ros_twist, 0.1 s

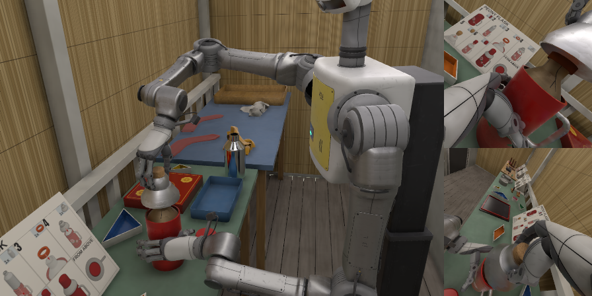R 579 10 289, 0 0 -100, 55 84 0, 54, tips 13 15 134, 26 85 135, 7 86 135, -11 46 60. L 580 10 92, 43 -85 -31, -89 -45 0, 104, tips 6 32 120, 25 -134 121, 7 -136 119, -11 -137 114. Base. Camera 366 926 773, 3 -92 -39, -100 -1 -4

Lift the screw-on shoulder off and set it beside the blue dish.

right_twist: {linear: {x: 0.035, y: -0.097, z: 0.100}, angular: {x: 0.01, y: 0.00, z: -0.30}}
right_gripper: {position: 0.039}
right_thumb: {thumb_x: 0.000, thumb_y: 0.000, thumb_z: 0.000}
right_index: {index_x: 0.000, index_y: 0.000, index_z: 0.000}
right_middle: {middle_x: 0.000, middle_y: 0.000, middle_z: 0.000}
right_ring: {ring_x: 0.000, ring_y: 0.000, ring_z: 0.000}
left_twist: {linear: {x: -0.011, y: 0.032, z: 0.011}, angular: {x: 0.00, y: 0.00, z: 0.00}}
left_gripper: {position: 0.104}
left_thumb: {thumb_x: 0.000, thumb_y: 0.000, thumb_z: 0.000}
left_index: {index_x: 0.000, index_y: 0.000, index_z: 0.000}
left_middle: {middle_x: 0.000, middle_y: 0.000, middle_z: 0.000}
left_ring: {ring_x: 0.000, ring_y: 0.011, ring_z: 0.011}
cmd_vel: {linear: {x: 0.000, y: 0.000}, angular: {z: 0.00}}
